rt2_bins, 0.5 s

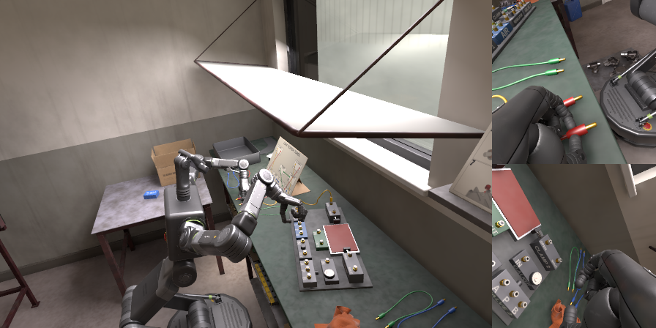R 465 -344 266, -6 -42 -90, 99 -15 0, 14, tips 17 27 106, 17 67 108, 6 44 74, -10 40 66, -22 39 59. L 381 352 2, -34 -3 -94, -7 100 0, 0, tips 18 -35 106, 19 -56 107, 7 -44 68, -10 -40 61, -21 -39 55. Base. Camera 98 -1286 1025, 19 89 -42, 96 -27 -13

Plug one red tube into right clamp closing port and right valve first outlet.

0 128 128 128 128 128 128 217 128 128 128 128 128 128 128 128 128 128 128 128 128 128 128 128 128 145 128 128 128 253 126 137 134 126 120 134 128 128 123 128 127 125 127 128 126 128 128 128
